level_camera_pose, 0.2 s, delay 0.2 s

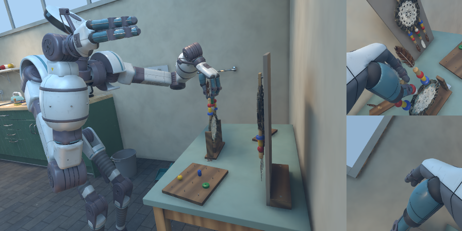R -98 -94 598, 99 -3 14, 15 9 -99, 119, tips 21 -14 152, 30 130 154, 6 130 155. L 163 199 1060, 1 100 0, -64 0 77, 0, tips 27 -47 153, 30 -74 155, 6 -60 150. Base. Camera 501, -3 25 97, 99 13 0
R476476399599497514515509401119t500500500i500500500m500500500 L541550515501600500436500577000t500500500i500500500m500500500 B500500500

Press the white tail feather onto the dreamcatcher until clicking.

L541550515501600500436500577033t494514501i499487500m500474504
